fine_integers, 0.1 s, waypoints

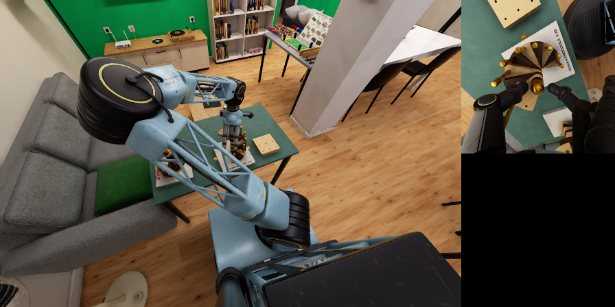R 577 23 975, 0 0 -100, -92 40 0, 37, tips 0 -31 176, 30 123 158, 0 29 178, -30 120 161. Base. Camera 9 186 1638, 54 -14 -83, -25 -97 0
57729,2333,97477,17241,-26226,58,3694,0,-3122,17591,3034,12320,15827,0,2903,17784,-3034,11957,16147,0,0,0

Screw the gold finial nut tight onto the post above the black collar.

57757,2325,97483,25429,-18417,46,3668,0,-3051,17573,3034,12406,15751,0,2864,17774,-3034,12503,15679,-70,-1,2
